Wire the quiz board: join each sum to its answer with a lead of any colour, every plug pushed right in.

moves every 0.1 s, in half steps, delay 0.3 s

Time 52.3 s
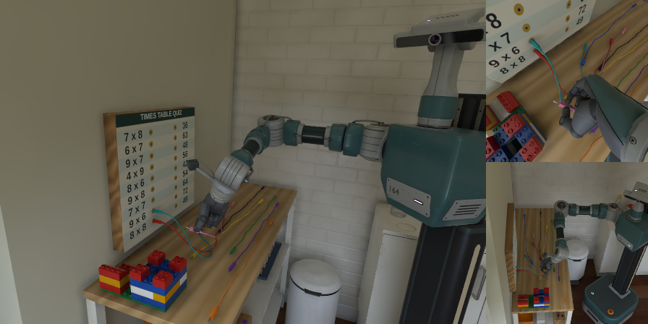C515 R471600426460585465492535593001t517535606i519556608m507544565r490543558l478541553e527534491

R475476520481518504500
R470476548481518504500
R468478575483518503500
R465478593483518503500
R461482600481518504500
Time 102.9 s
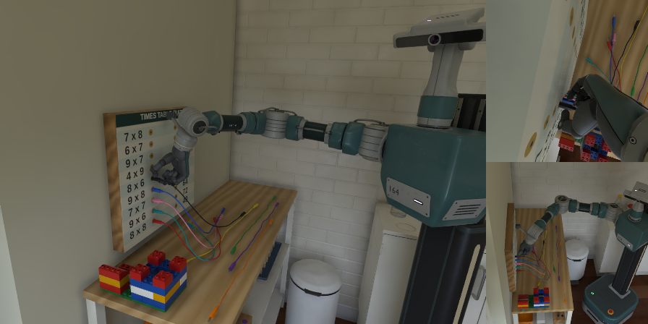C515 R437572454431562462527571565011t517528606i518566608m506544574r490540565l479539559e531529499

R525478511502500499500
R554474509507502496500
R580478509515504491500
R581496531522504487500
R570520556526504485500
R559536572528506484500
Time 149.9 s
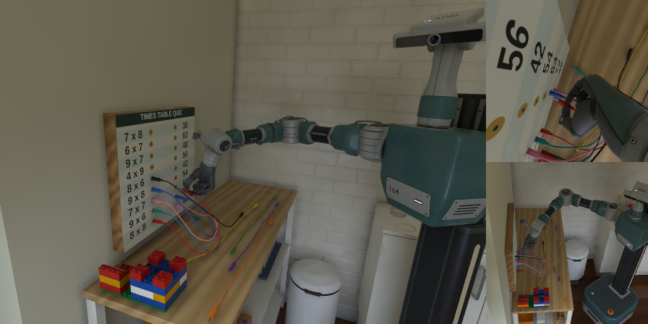C515 R455592480436563456524571566000t518536605i519557608m506545562r490543555l478542551e551537523

R496498500501498502500t501503499r500499502
R489496502
R489498502501498502500
R491498501
R494498501
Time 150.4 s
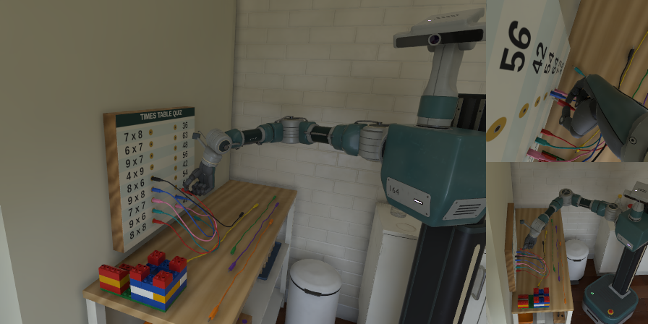C515 R454592481436563456523571567000t518536606i518557608m506544565r490542558l478541553e551537523

R496498500
R497498499
R498498501
R499496503501502502500
R502494503502504503500
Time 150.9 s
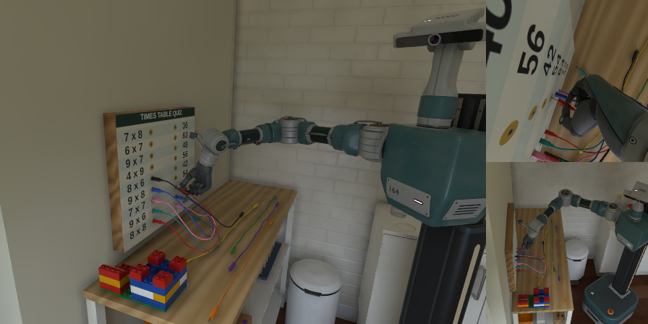C515 R452592481436563456523571567000t518536606i518557608m506544565r490542558l478541553e550537522

R502492503500504504500
R503492505500506504500
R503492505
R502494503501504502500
R501494502
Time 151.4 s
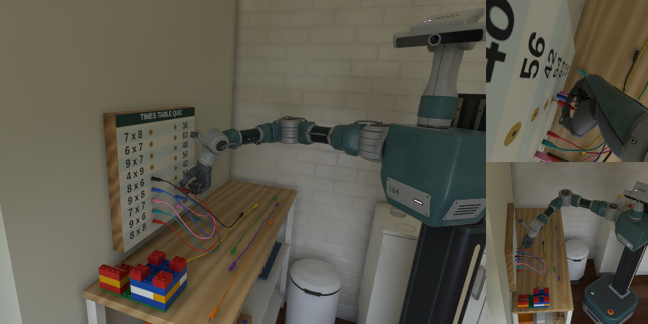C515 R451591482433561458523571567000t518535606i518557608m506544565r490542558l478541553e550537522

hold
R502498499501500502500
hold
hold
R500498500t501504498i501496498m500500501
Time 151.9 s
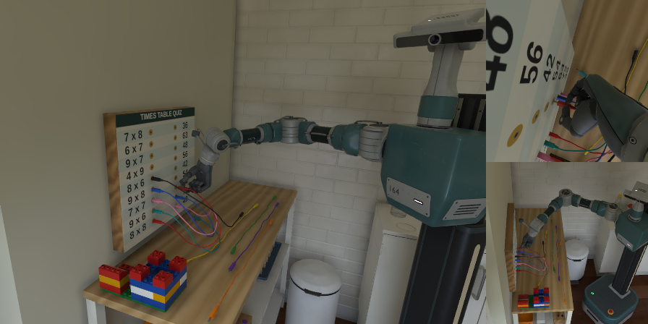C515 R451590483432561460524571567000t518535606i518557608m506544565r490542558l478541553e550537523

R498498501t501508496i501492496
R496498500t501512494i502489493m500500499
R494498501t502515492i503486491r499501499l501501499
R491496501t503517490i504483489m500501498r499501498
R489496502t503519488i504481487m500501498l500501498
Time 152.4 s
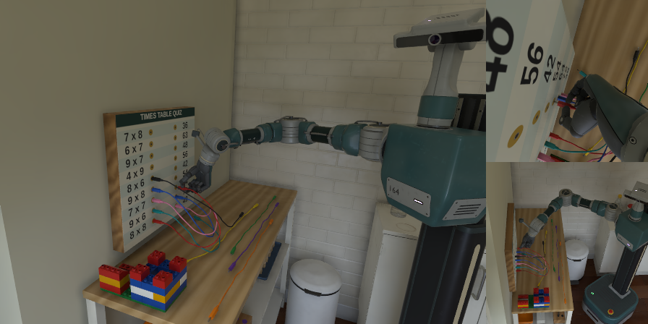C515 R451590484431561460523570567000t518535606i518557608m506544566r490542558l478541553e550537523

R488496503t504522485i505480485
R488496503t504524483i505478483
R488496503t505524483r500501499
R488496503i505478484
Rt506524483
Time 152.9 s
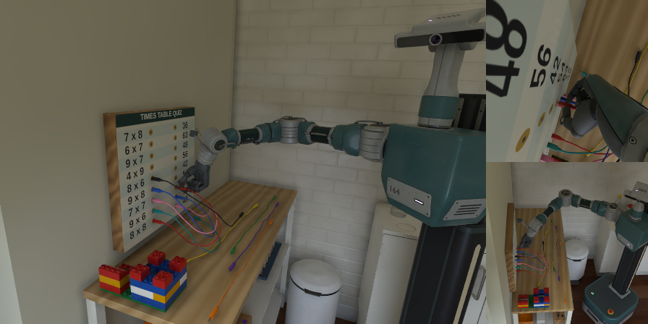C515 R449590484432561460524570567000t516536606i518557608m506545563r490543556l478542551e549537521

hold
hold
R498496501
R503496498
R505496497
R505496497t505519487i504483489
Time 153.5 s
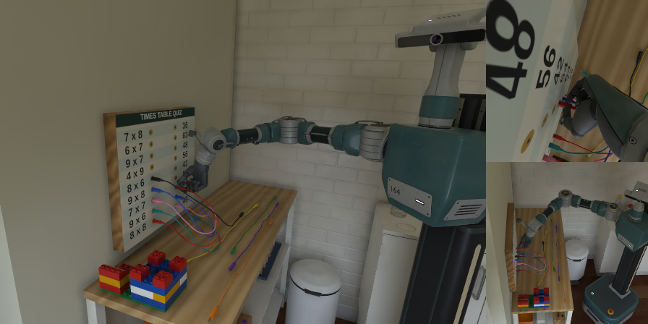C515 R448590484432561460524570567000t516536607i518557608m506545563r490543556l478542551e549537521

Rt501507496i501494497
Rt500499500i500501500
hold
Rt500498500i500502500
Rt500497500i500503500
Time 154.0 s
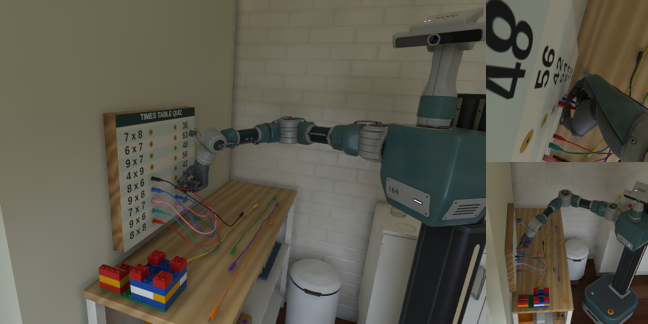C515 R448590484431561460523570567000t516536607i518557608m506545563r490543556l478542551e549537521

R503500498t500494500i499506500m500499502r500499501l500499501
Rt501495500i499506500m500499505r500500503l500500503
Rm500498507r500499504l500499504
Rm500499507r500498507l502497504
Rm500500506l501498505
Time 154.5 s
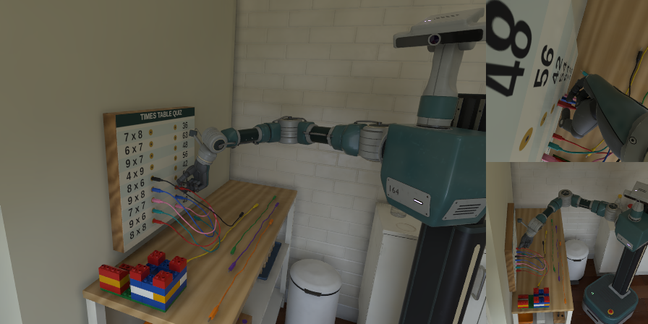C515 R449590484431561460523571567007t516531607i518562608m506544564r490543556l478541551e549537522

Rr500500503
Rr500500502l500500503
Rr500500502
hold
R504496500r500499501
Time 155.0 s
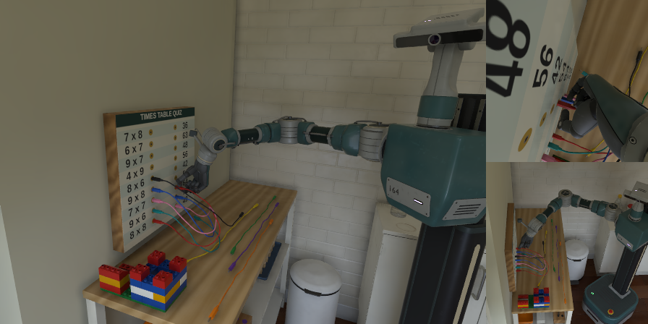C515 R449590484431561460523571567010t517529607i517565608m506543573r490541564l478539558e549537522

R513488506m500500501
R528478511502500499500
R558472512510502494500
R586474512520504490500
R589486536530504484500
R576504562539506479500
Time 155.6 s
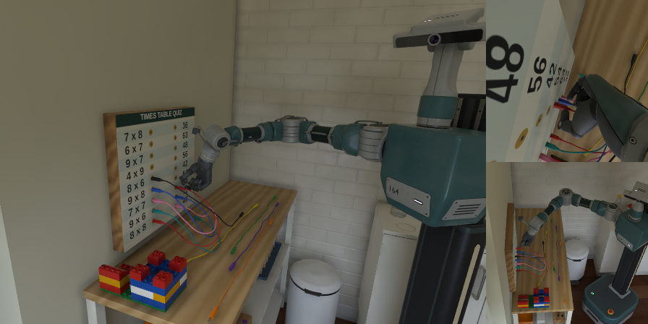C515 R453587486432562461524569568010t517529607i517565608m506543574r490540566l478539559e552536523

R553532557542506477500e501496502
R529558536542506477500e470502481
R502586508544506476500
R484604489542506477500
R480608482537506480500
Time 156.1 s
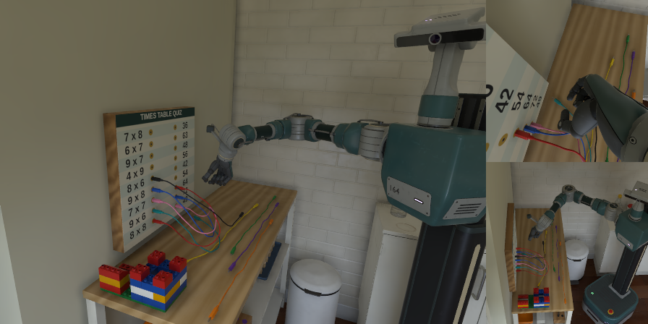C515 R472590499442580486536541584010t517529607i517565608m506543574r490540566l478539559e558534529

R486598485532506483500
R497574490522504489500
R501548495511502496500
R503522501
hold
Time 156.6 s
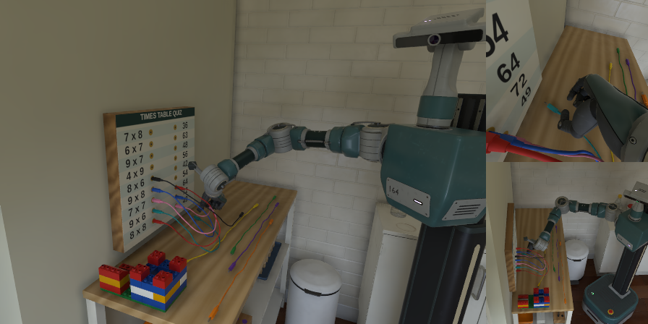C515 R469616497458589518545503589010t517529607i517565608m506543574r490540566l478539559e540543512

R502498499
hold
hold
hold
hold
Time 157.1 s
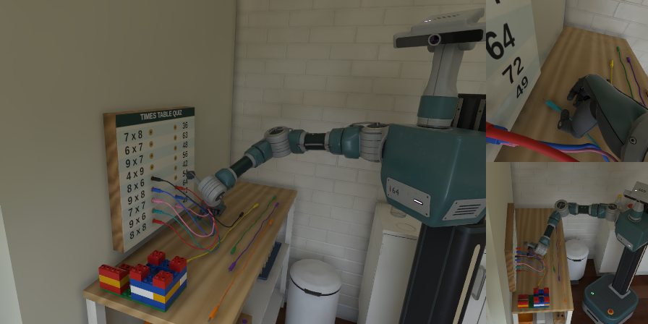C515 R469621498459589521546500589010t517529607i517565608m506543574r490540566l478539559e538546508

hold
hold
R481508511
R461518521
R470522516502500499500
R488520507
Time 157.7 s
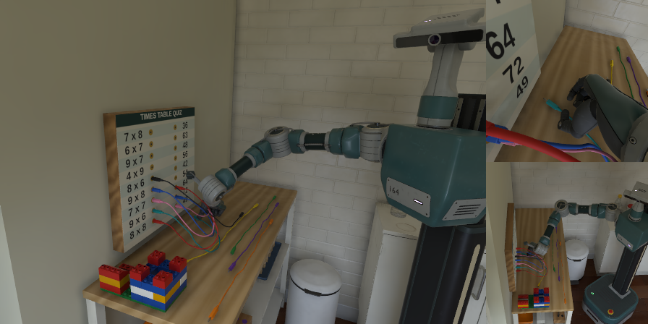C515 R468621498459589520546500589010t517529607i517565608m506543574r490540566l478539559e538546508

R498518501
R502516499
hold
hold
Rt500503500i500497500
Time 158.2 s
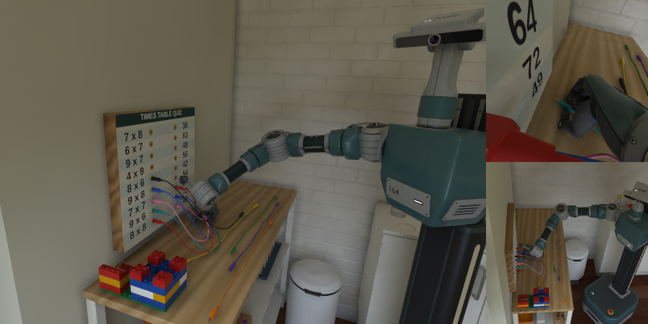C515 R463627501460589521546500589010t517529607i517565608m506543574r490540566l478539559e535549503

Rt500505500i501495500
hold
Ri501495500
Ri500495500
R503502501t499501500i500495500
Rt500501498i501497498m500500499
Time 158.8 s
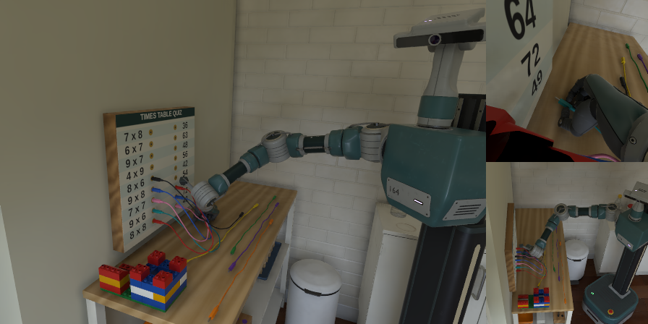C515 R463628501460589521546500589004t518533606i518561608m506543574r490540566l478539559e535550503

Rt500502498m500500498r500500499l501500499
Rt500504498i500496498r500501498
Rm500500498l500501498
hold
Rt500503499r500500499
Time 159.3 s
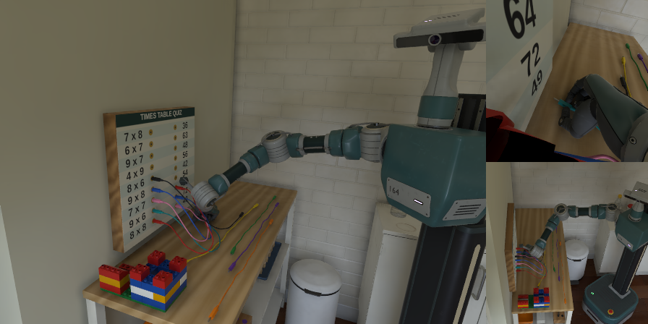C515 R463628501460589521546500589001t518534605i519557607m506543573r490540565l479539559e535550503

hold
R503498498m500500499
R507486496
R513468495r500500499
R529446490497500502500t500504499i501496499m500500499l501500499
R544432483491498505500m500500497r500500497l501500498
R555422472480496510500t501505498i501495498
R555416460470496513500t501505497m500500497r500500497l500500498
